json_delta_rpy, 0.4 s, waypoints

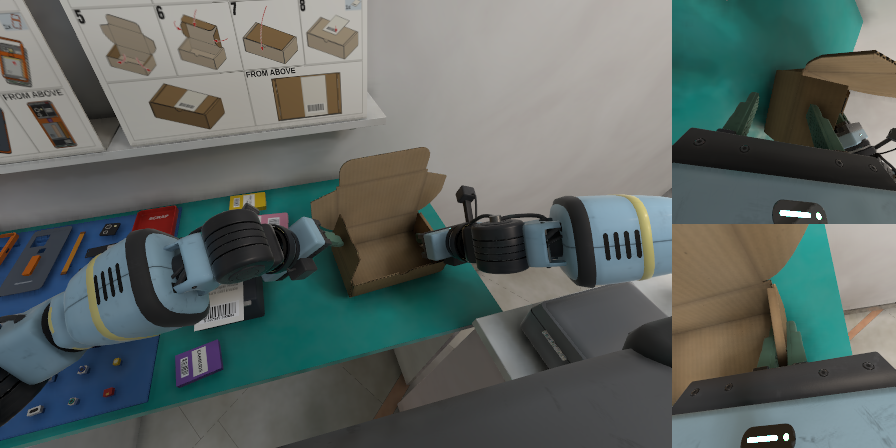R 518 -296 26, 69 7 -72, 8 -100 -2, 9. L 489 -58 83, 38 -54 -75, 6 -80 60, 64. Base. Head -13 49. Camera 191 -17 504, 64 -15 -75, -22 -97 0

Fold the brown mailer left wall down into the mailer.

{"right": {"position": {"x": 0.2, "y": 0.0, "z": -0.6}, "rotation": {"roll": 0.5, "pitch": -0.3, "yaw": -0.1}, "grip": 0.04}, "left": {"position": {"x": 3.2, "y": -37.6, "z": -11.8}, "rotation": {"roll": 1.0, "pitch": 0.2, "yaw": 0.1}, "grip": 0.42}}
